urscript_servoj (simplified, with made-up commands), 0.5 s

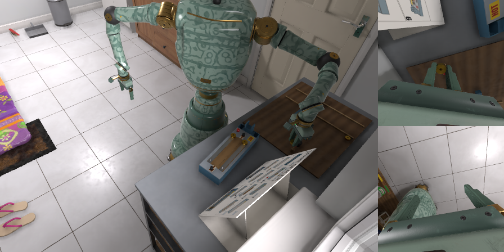R joints -24 85 -49 98 42 -17 88, 102 -523 682, 0 0 -100, -56 -83 0, 110. L joints 56 75 -58 97 111 -101 -12, 428 468 926, 0 0 -100, -89 -45 0, 23. Torso joints 345. Base. Camera 1263 194 1798, -66 -16 -73, -27 96 3
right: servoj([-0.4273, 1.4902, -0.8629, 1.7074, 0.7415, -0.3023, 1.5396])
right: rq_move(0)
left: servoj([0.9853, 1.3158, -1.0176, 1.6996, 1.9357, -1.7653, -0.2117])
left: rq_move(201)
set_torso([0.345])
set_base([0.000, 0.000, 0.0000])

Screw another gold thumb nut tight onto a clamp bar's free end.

right: servoj([-0.4250, 1.4899, -0.8644, 1.7068, 0.7481, -0.3037, 1.5336])
left: servoj([1.0321, 1.2891, -1.0176, 1.7195, 1.9689, -1.8373, -0.1120])
left: rq_move(255)
set_base([0.000, 0.000, 0.0009])
